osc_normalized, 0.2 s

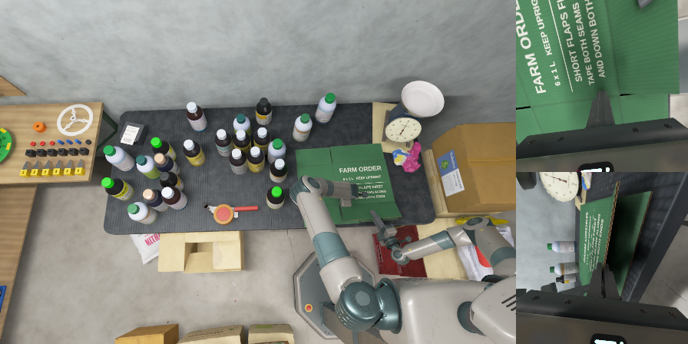R 441 -108 785, 88 21 -42, -43 -1 -90, 3. L 537 54 769, 12 -8 -99, -99 0 -12, 0. Base. Camera 184 495 2279, 33 1 -95, -3 -100 -2

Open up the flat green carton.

[-0.013, -0.002, -0.031, 0.000, 0.000, 0.000, 1.00, 0.000, 0.000, 0.000, 0.000, 0.000, 0.000, 1.00, 0.000, 0.000, 0.000]
